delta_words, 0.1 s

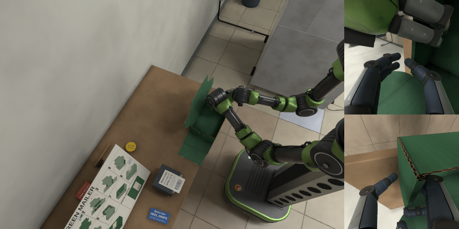R 276 1212 727, -45 89 2, -40 -18 -90, 16, tips 0 -17 145, 12 16 147, -12 16 147. L 239 1141 751, 27 61 75, -43 77 -47, 8, tips 0 15 147, 12 -10 147, -12 -11 147. Base. Camera 2043, -1 88 48, 100 1 0

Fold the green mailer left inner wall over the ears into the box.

R left 2 down 1 away 2 tipaway 0 close 14t500505500i500495500m500495500 L left 13 up 25 near 25 tipright 1 open 34t500533503i500496500m500496500 B500500500
